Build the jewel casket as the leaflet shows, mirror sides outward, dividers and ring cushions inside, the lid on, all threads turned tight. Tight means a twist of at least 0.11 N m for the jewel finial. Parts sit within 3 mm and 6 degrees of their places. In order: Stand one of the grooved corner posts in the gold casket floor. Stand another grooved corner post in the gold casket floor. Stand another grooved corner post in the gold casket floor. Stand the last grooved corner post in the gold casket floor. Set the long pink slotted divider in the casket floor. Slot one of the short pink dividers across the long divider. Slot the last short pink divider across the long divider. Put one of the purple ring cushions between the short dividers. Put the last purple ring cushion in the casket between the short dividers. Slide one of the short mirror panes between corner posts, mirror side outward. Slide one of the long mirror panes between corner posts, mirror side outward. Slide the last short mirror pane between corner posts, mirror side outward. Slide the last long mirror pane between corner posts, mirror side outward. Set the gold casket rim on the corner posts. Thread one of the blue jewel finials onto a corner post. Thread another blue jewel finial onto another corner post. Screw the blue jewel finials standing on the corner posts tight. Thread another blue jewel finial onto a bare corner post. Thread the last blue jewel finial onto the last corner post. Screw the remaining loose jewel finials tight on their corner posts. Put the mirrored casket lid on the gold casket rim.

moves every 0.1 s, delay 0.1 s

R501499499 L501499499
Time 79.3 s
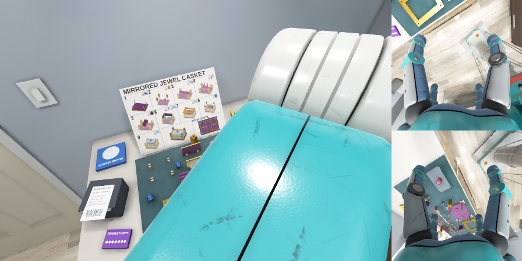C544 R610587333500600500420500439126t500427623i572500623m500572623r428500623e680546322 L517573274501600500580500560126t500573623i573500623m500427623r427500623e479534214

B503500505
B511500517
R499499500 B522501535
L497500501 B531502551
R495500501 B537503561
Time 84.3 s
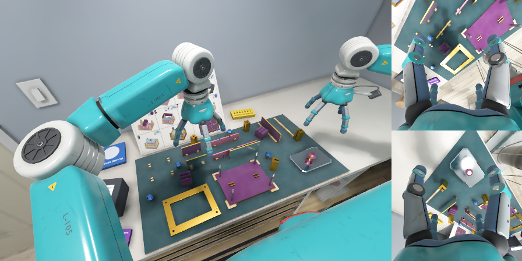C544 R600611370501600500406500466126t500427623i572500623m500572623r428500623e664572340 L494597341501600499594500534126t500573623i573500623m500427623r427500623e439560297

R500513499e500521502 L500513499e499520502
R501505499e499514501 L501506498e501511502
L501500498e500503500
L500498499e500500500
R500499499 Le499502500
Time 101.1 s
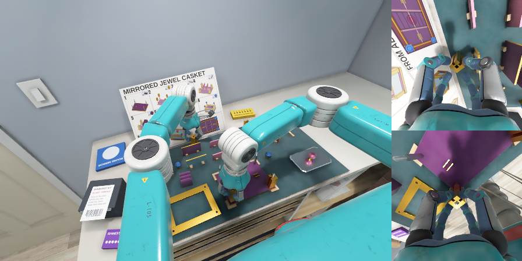C544 R516637320501600501532500405016t500486623i515500623m500515623r485500622e580585353 L485639386506599508577500436033t500523623i523500623m500477623r477500623e466583311

hold
hold
Rt500507497i490500496m500490496r510500496 L501503500
R500499499t500501500i499500500m500499500r501500500 L501507500t500496500i496500500m500504500r504500500
Rt500498500i501500500m500501500r499500500 L500505499t500495500
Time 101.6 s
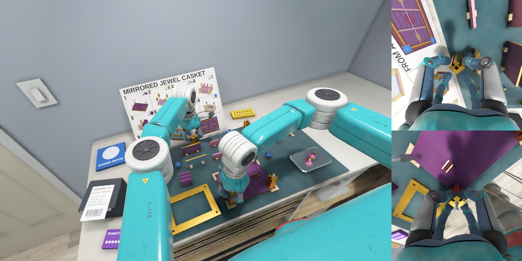C544 R516638320501600501532501405017t500486623i515500623m500516623r485500623e580585353 L485640386506599508577500436033t500523623i523500623m500477623r477500623e466584311

Rt500497500i503500500m500503500r497500500 Li495500500m500505500r505500500
Rt500496499i503500499m500503499r496500499 Lt500495500i495500500m500505500r505500500
Rt500494500i505500500m500505500r494500500 Lt500495500i495500500m500505500r505500500
Ri505500500 Lt500495500i495500500m500505500r505500500
Lt500501500i497500500m500503500r505500500
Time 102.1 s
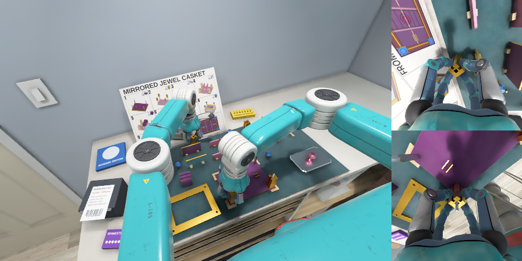C544 R516639320501600501532500405027t500480623i520500623m500520623r480500623e580585353 L485641386506599508577500436020t500516623i517500623m500483623r483500623e466584311

Lt500497498i496500498m500504498r504500498
Lt500492496i488500494m500512494r511500494
Lt500486493i482500490m500518490r517500490
Lt500486493i480500489m500519489r519500489
Li481500489m500519489
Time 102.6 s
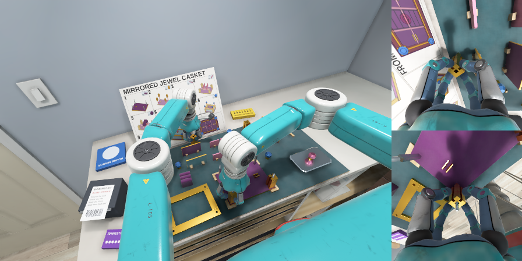C544 R516639320501600501532500405031t500478623i522500623m500522623r477500623e580585353 L484641386506599508577500436017t500514623i515500623m500485623r485500623e466584311

hold
hold
R501490500 Li482500490
R501479500t500497500i503500500m500504500r497500500
R502467503500498500500
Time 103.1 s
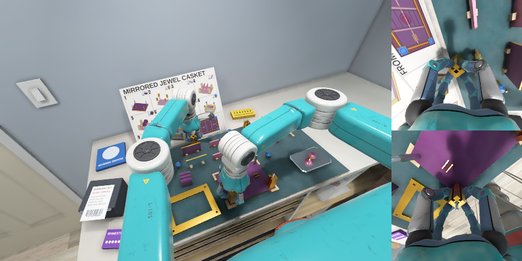C544 R516636320501600501532501405031t500478623i523500623m500522623r477500623e580583353 L485641386506599508577500436016t500514623i515500623m500485623r485500623e466584311

R503461509500495500500t500497500m500503500
R508467527500488500500
R513478544500481500500 L501497499
R517488554500476500500 L501491500
R517495556500472500500 L501481499
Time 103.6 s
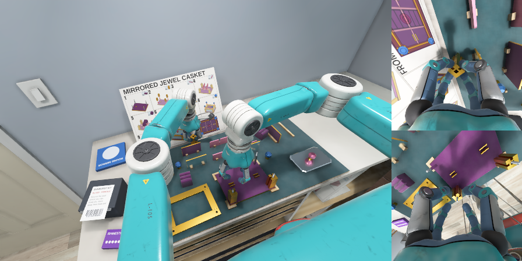C544 R521621334500600501552500414038t500474623i525500623m500526623r475500623e590576357 L485641386506599508577500436016t500514623i515500623m500485623r485500623e466583311

R517498556500469500500 L501468497500501500500
R517499556501467500500 L504459493500504500500
R517499556501466500500 L512458482500509500500
R517499555500465500500 L519461469499513501500
R517499555500465500500 L524470459498516501500
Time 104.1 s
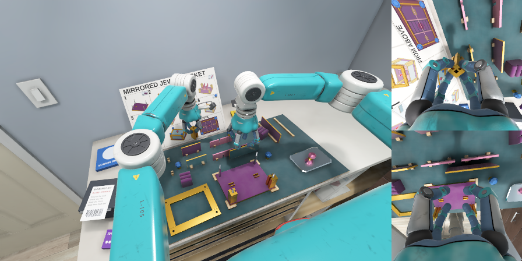C544 R531621365500600500590500457038t500474623i525500623m500526623r475500623e603577359 L488623381507599508571501429016t500514623i515500623m500485623r485500623e457573308

R517501556501466500500 L528480454498517501500
R517504556501468500500 L529488452498518501500e478497489
R516508554500469501500 L530492451498518501500
R515516551500472501500 L530496451498516501500
R514522545501477500500 L528500453498514500500
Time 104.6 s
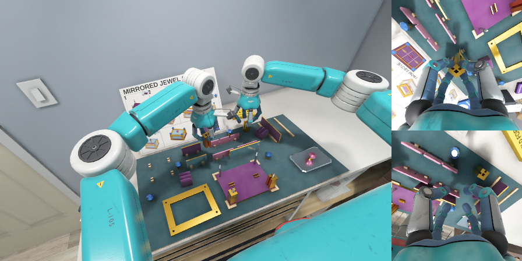C544 R541624394500600499599501515038t500474623i525500623m500526623r474500623e603579359 L502615356506600504545501411016t500514623i515500623m500485623r485500623e446569303

R509524530502484500500 L522505464499510500500
R505522514501489500500 L514508477499506500500
R502514504 L507506489
hold
L500499498
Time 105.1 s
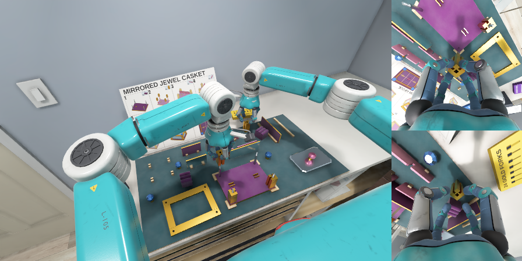C544 R544635406500600499593500536038t500474623i525500623m500526623r474500623e600583359 L509618342505600502533500405016t500514623i515500623m500485623r485500623e445571303

hold
hold
R501500499 L500501499
R502501499501500500500 L499503499501499499500
R503503499 L499503498
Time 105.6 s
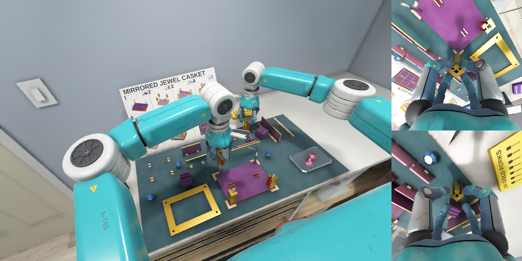C544 R545635406500600500593500536038t500474623i525500623m500526623r474500623e600583359 L509618342506600502533500406016t500514623i515500623m500485623r485500623e444571302

R502503499 L500503498501499499500
R501504499 L501503499
R500504499 L500503500501500500500
R500503498 L500504499
R500502499 L500503499
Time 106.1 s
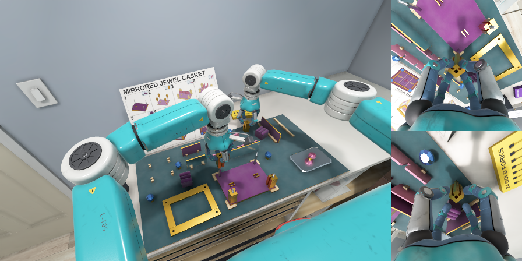C544 R545638406500600500593500536038t500474623i525500623m500526623r474500623e601585359 L509621342507600503534501406016t500514623i515500623m500485623r485500623e443573302

R500501499 L501501499
R500500499
hold
hold
R500500499 L500507499
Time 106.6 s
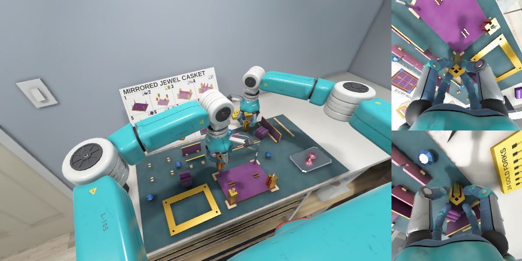C544 R545639406500600500593500536038t500474623i525500623m500526623r474500623e601585359 L509622342507600503534501406016t500514623i515500623m500485623r485500623e443573302

R500502499 L500515499
R500504499 L500519499
R501504499t500504500i496500500m500496500r504500500 L500519499
Rt500505500i495500500m500495500r505500500 L500519499
Rt500505500m500495500 L500518499
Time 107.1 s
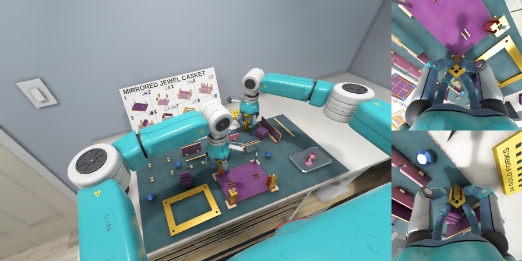C544 R545641405500600500593500536033t500477623i523500623m500523623r477500623e601586359 L509632342507600503534501406016t500514623i515500623m500485623r485500623e443579302

R500498500t500505500i495500500m500495500r505500500 L500518499
Rt500505500i495500500m500495500r505500500 L501516499
Rt500505500i495500500m500495500r505500500 L501509499
Rt500505500i495500500m500495500r505500500 L500502499
Rt500505500i495500500m500495500r505500500
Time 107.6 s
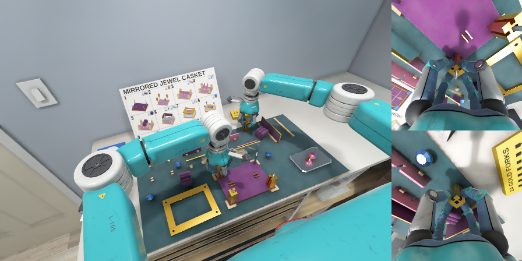C544 R545641406500600501593500536020t500484623i517500623m500517624r483500623e601586359 L509638342507600504534501406016t500514623i515500623m500485622r485500622e443582302

Rt500501500i499500500m500498500r501500500
Rt500506497i492500496m500491496r508500496 Lt500490495i486501493m500514493r514501492
Rt500511494i485500491m500484491r516500491 L500500499t500497499i495500498m500505498r505500498
Rt500514491i480500488m500479487r520500488 Lt500501500i501500500m500499500r499500500
Rt500513492m500480488 Lt500502500i502500500m500498500r498500500
Ri482500490m500481489 Lt500503500i503500500m500497500r497500500
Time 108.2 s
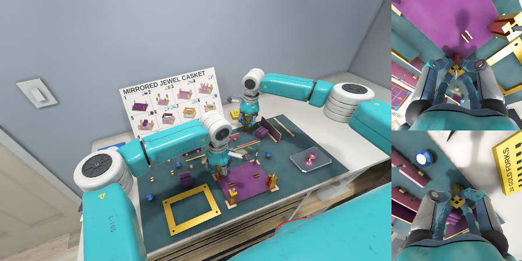C544 R545641406500600500593500536016t500486622i514500622m500515623r485500623e601586359 L509638342507600503534501406020t500516623i517500623m500483623r484500623e443583302

Rr518500490 Lt500504500i504500500m500496500r496500500
Lt500506500i505500500m500495500r495500500
hold
hold
hold
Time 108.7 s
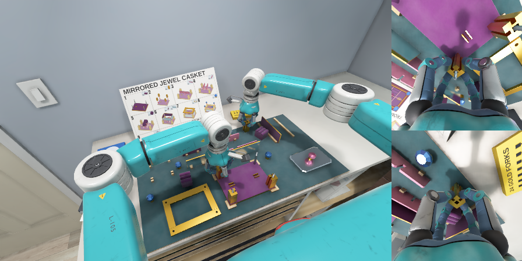C544 R545641406500600500593500536016t500486622i515500622m500515623r485500623e601586359 L509639342507600503534501406032t500523623i522500623m500478623r478500623e443583302

Lr499500500
hold
R500497499
R500489499500499500500
R500477497500496500500 L500497499
R501464490500485500500 L501489499
R500456482500474500500 L500480499500498500500t500497500i497500500m500503500r503500500
R500459471500466500500 L497473498500484501500t500497499i495500499m500504499r504500499
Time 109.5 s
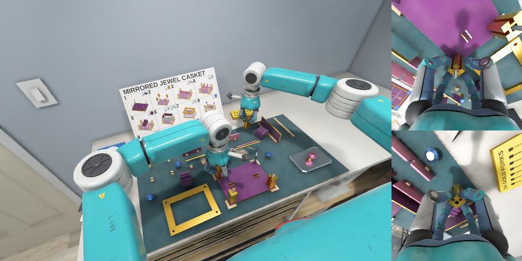C544 R545630403500600500587500550016t500486622i515500622m500515623r485500623e604579359 L509636342507600503534501406032t500523623i522500623m500478623r478500623e443580302

R500467461500462500500 L494470496500468501500t500497500i498500500m500502500r502500500
R501477457500461499500 L488472494499457501500t500496499i494500498m500506498r506500498
R500484456500461499500 L483477492499452500500t500500501i500500501m500500501r500500501
R499489454499460500500 L479484491499450500500t500497499i494500498m500506498r506500498
R500491453499460500500 L479489491499449500500t500501501i502500501m500498501r498500501
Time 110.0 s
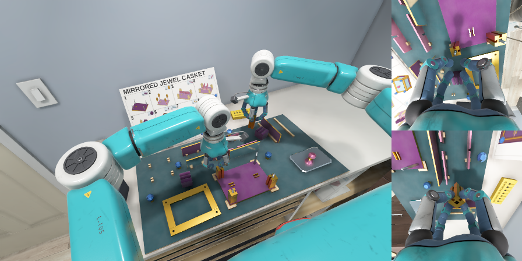C544 R544616382500600501533499594016t500486622i515500622m500515623r485500623e613574360 L502623340503600505586500449024t500519623i518500622m500482622r482500622e438572299

R501494449499461499500 L479492490498449500500r498500501e487489488
R500497448500464499500 L479494490498449500500
R499504456500472500500 L478495490499449500500t500501500
R500509470499482500500 L477496490499449499500
R500506485499491500500 L475498489499450499500
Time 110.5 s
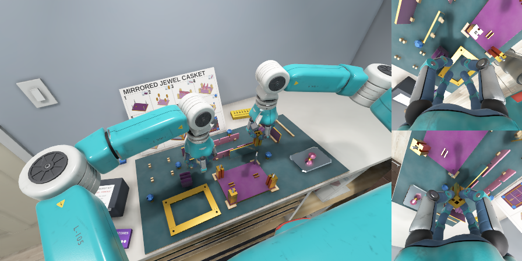C544 R543616358500600501471499596016t500486622i515500622m500515623r485500623e614575360 L490620335499600502592500540025t500519623i519500623m500481623r481500623e430568292

R500501494 L474500489499452499500
L478505490499461499500
L485508493500473499500
L492506496500486500500
L498501498500495500500
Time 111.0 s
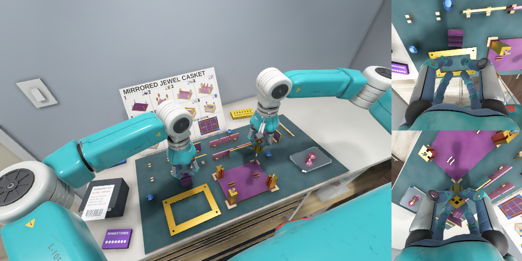C544 R543618355500600500466500594016t500486622i515500622m500515623r485500623e614576360 L479622331500600500545500589026t500520623i519500623m500481623r481500623e423568284

hold
hold
R500499500
R500501499501501500500
R500503498
R500504498501500500500
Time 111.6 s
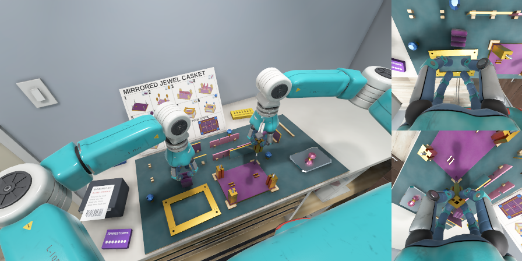C544 R543618356500600501467499595016t500486622i515500622m500515623r485500623e614576360 L479623331500600500543500590026t500520623i519500623m500481623r481500623e423568284

R501505499
R501505499
R500504499
R500502499
hold
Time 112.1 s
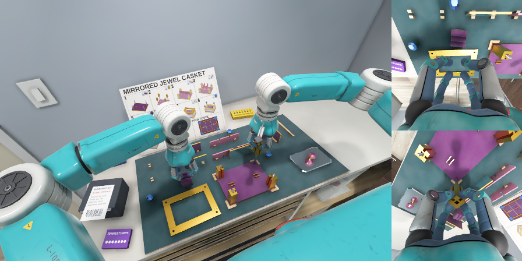C544 R543621355500600502467499594016t500486622i515500622m500515623r485500623e614578360 L479623331500600500543500590026t500520623i519500623m500481623r481500623e423568284

hold
R500507499
R500515499
R501519499
R501518499
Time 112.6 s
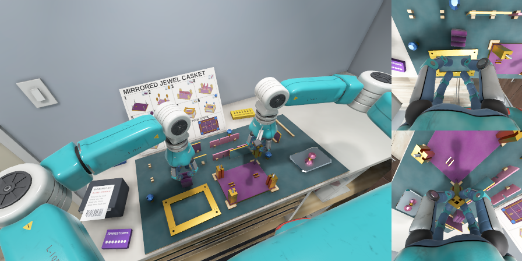C544 R543626355501600502467499594016t500486622i515500622m500515623r485500623e615581360 L479623331500600500543500590026t500520623i519500623m500481623r481500623e423568284

R500519499
R500518499
R500518499
R500516499
R500509499
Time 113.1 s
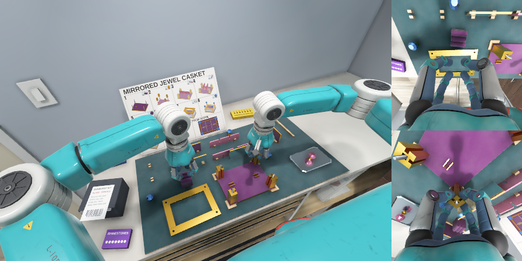C544 R543637355501600502467499594016t500486622i515500622m500515623r485500623e615587360 L479623331500600500543500590026t500520623i519500623m500481623r481500623e423568284

hold
hold
Rt500509495i487499493m500485492r514499492 L506494509
R501499499t500503499i495500498m500495498r505500498 L513489520501500500500
R501499500t500499500i501500500m500501500r499500500 L522490534502500500500
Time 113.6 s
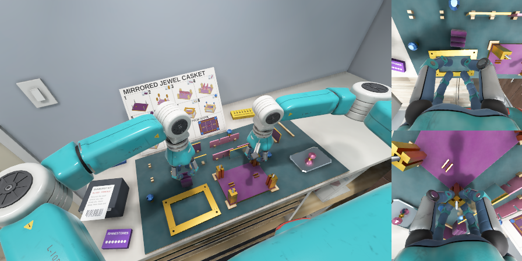C544 R543638355501600502467498594016t500485622i515500622m500515623r485500622e615587360 L481621334500600500543500590026t500520623i519500623m500481623r481500623e426568288

Rt500498500i502500500m500502500r498500500 L528495545503500500500
Rt500497500i503500500m500503500r497500500 L531501550503500499500
Rt500496500i504500500m500504500r496500500 L532504551504500499500
Rt500495500i506500500m500505500r495500500 L531508550504500500500
R500497499 L531512550504500500500
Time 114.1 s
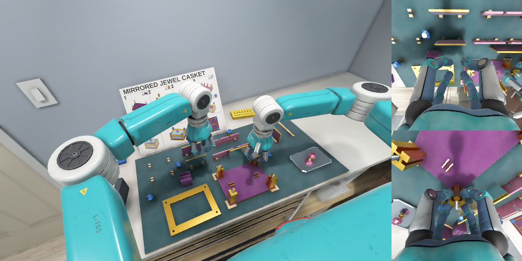C544 R543638355501600502467499594025t500481623i519500623m500519623r481500623e615587360 L497621358502600504543495590026t500520623i519500623m500481623r481500623e449570304

R500490499 L528521546504500499500
R501481499500503500500t500499500 L524529539504500499500
R504471501500516500500 L515531525503500500500
R509466503500530500500 L507527512
R516469506500541500500 L502515504502500500500
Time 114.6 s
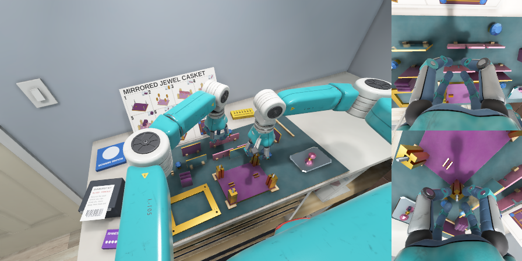C544 R545628356501600502490498599031t500478623i523500623m500522623r478500623e616581360 L510636378503600509543491590026t500520623i519500623m500481623r481500623e469579312

R523476508499548500500 L500505500
R528483510499550501500
R530489511499551501500
R531494512499550500500
R531498512500548500500
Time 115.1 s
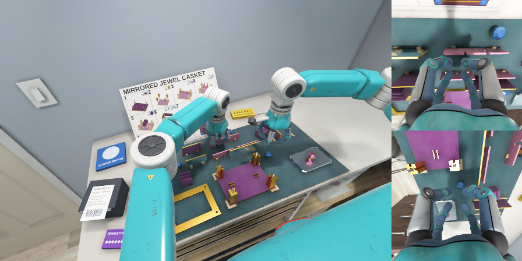C544 R558620361500600500566500575031t500478623i523500623m500522623r478500623e631576357 L510638378503599510543490590026t500520623i519500623m500481623r481500623e469580312

R526504509500538500500
R520508506500526500500
R510506504500514500500
R503502501
hold
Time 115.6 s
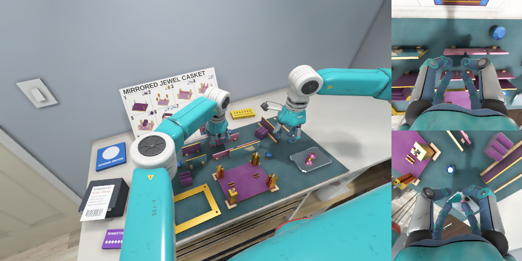C544 R568623365500600500594500533031t500478623i523500623m500522623r478500623e639577355 L510638378503599510543490590026t500520623i519500623m500481623r481500623e469580312

hold
R501498499 L498503509500501499500
L496509517t500496500i496500500m500503500r504500500
L498516512t500495500m500504500r505500500
L499519504t500495500i495500500m500504500r505500500
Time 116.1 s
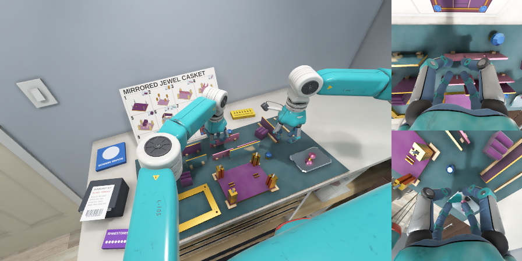C544 R568623365500600500594500533031t500478623i523500623m500522623r478500623e640577355 L509641382504599509544490589023t500518623i518500623m500482623r482500623e475583312

L499512500t500495500i495500500m500505500r505500500
L500503499t500495500i495500500m500505500r505500500
Lt500495500i495500500m500505500r505500500
Lt500495500i495500500m500505500r506500500
Li495500500m500505500r504500500
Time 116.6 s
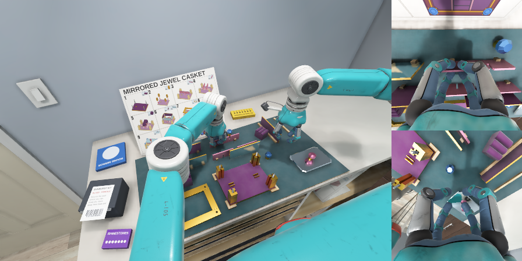C544 R568623365500600500594500533031t500478623i523500623m500522623r478500623e640577355 L509646383504599510544490589010t500511623i511500623m500488623r488500624e475585312

L500499500t500499500i498500500m500501500r502500499
Lt500493496i490500495m500509495r511500494
Lt500487492i482500488m500517489r519500488
Lt500484489i477500484m500522485r524500484
Li479500485
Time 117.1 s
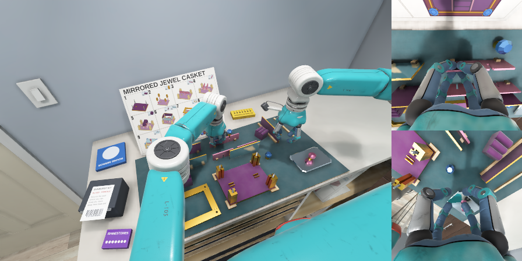C544 R568623365500600500594500533031t500478623i523500623m500522623r478500623e640577355 L509646383504599510544490589005t500508623i508500623m500491622r491500623e476585312

L500496499t500486491r522500485
L500489499
L501480499
L502468495500500499500
L503460488499500499500
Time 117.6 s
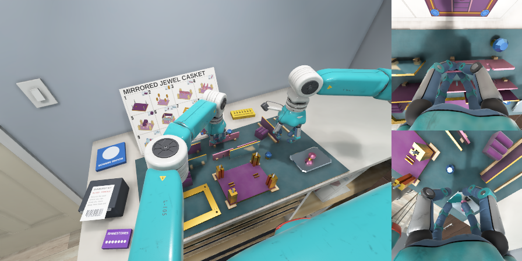C544 R568623365500600500594500533031t500478623i523500623m500522623r478500623e640577355 L509638382504599510544489589004t500508622i508500622m500491622r491500623e474581312

L506458475
L511462463498500499500
L513471453497500499500
L514480448497500499500
L515488445
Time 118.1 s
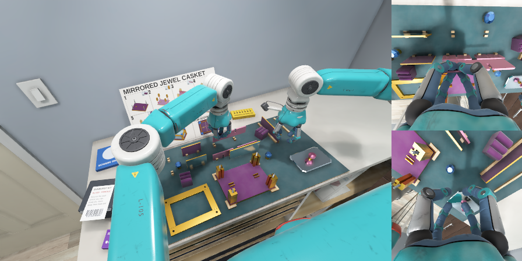C544 R568623365500600500594500533031t500478623i523500623m500522623r478500623e640577355 L513622365505600507544491590004t500508622i508500622m500491622r491500623e458570308

L515494444497500499500
L516501444
L515510448497500499500e487501494
L510526462e492510498
L505540479e497519501
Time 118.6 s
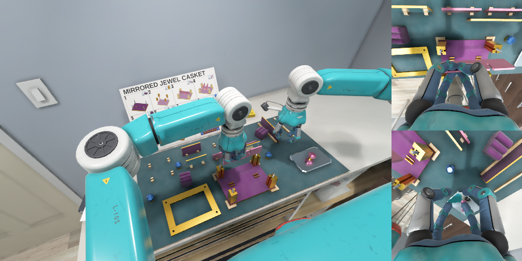C544 R568623364500600500594500533031t500478623i523500623m500522623r478500623e639577355 L519623337506600504544494590004t500508622i508500622m500491622r491500623e450570305

L503539491e499522502
L501529497
L500514499
L500504499
hold
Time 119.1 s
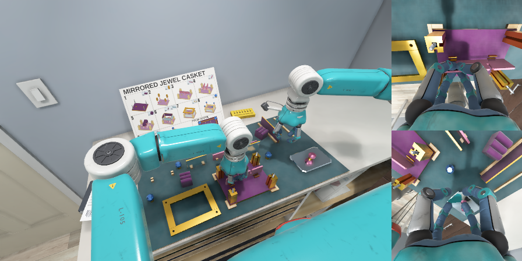C544 R568623365500600500594500533031t500478623i523500623m500522623r478500623e640577355 L520638333506600503543495590004t500508622i508500622m500491622r491500623e449577305

hold
L501499499
L502501499499501499500
L502503499499501498500
L501503499
L500503499
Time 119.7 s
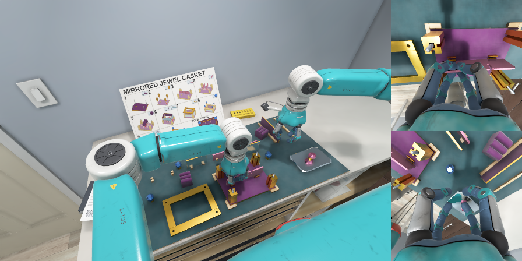C544 R568623365500600500594500533031t500478623i523500623m500522623r478500623e640577355 L521640333508600502544495590004t500508622i508500622m500491622r491500623e449579305

L500504499
L500504499
L500503499
L500503499
L500504499
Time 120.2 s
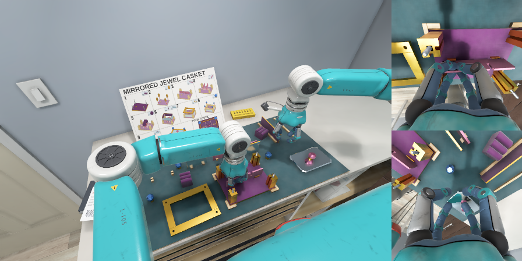C544 R568623365500600500594500533031t500478623i523500623m500522623r478500623e640577355 L521642333508600502544495590004t500508622i508500622m500491622r491500623e449580305

L500503499
L500499499
hold
hold
Li480501486m499520487r522501485
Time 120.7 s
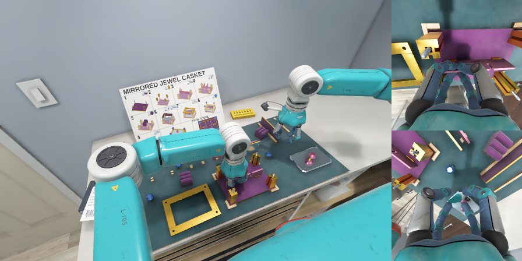C544 R568623365500600500594500533031t500478623i523500623m500522623r478500623e640577355 L521643333508600502544495590004t500508622i508500622m500491622r491500623e449580305

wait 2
L500498499t500489493i484501489m499516490r518501488
Lt500496498i493500497m500506497r507500497
Lt500501500i501500500m500499500r499500500
Lt500502500i502500500m500498500r498500500
Lt500503500i503500500m500497500r497500500
L501497500t500503500i503500500m500497500r497500500
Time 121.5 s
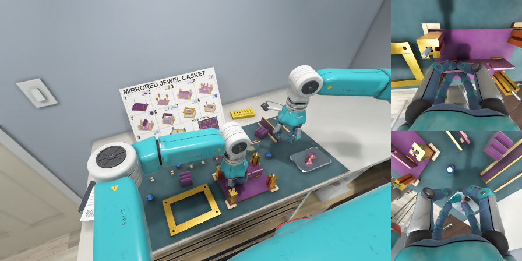C544 R568623365500600500594500533031t500478623i523500623m500522623r478500623e640577355 L520642333508600502544495590008t500510623i510500623m500489623r489500623e449580305

L501490500t500503500i503500500m500497500r497500500
L500481500t500503500i504500500m500497500r496500500
L497471504500500501500t500506500i507500500m500494500r493500500
L494465512t500506500r494500500
L486472528499499503500
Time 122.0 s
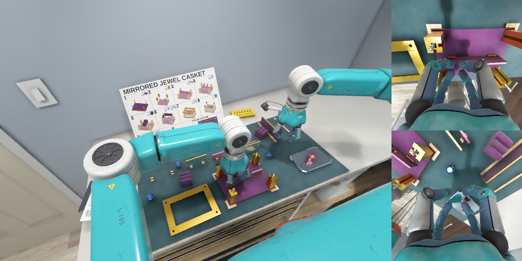C544 R568623365500600500594500533031t500478623i523500623m500522623r478500623e640577355 L520633335507600502544495589019t500516623i516500623m500484622r483500623e449574305

L479485542499499504500
L476501547499499504500m500499501
L477512544499500504500
L484520529i501500500
L493521514500500502500
